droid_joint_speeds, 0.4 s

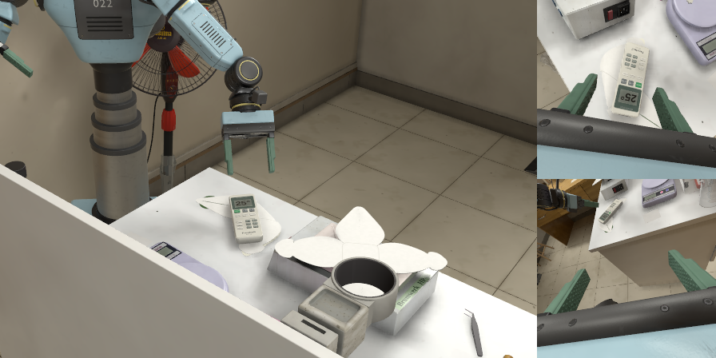R joints 29 23 7 126 -104 99 -3, 427 -183 239, 42 76 -50, 78 -58 -23, 110. L joints 116 -24 140 104 -48 -43 75, 576 327 106, 68 3 -73, 4 -100 0, 78. Torso joints 184. Camera 1881 173 891, -84 12 -53, 12 99 4

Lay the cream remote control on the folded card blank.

[0.02, 0.00, 0.00, 0.00, 0.01, 0.01, 0.01, 0.00, 0.25, 0.08, -0.06, 0.22, -0.22, -0.12, -0.03, 0.29, -0.006]
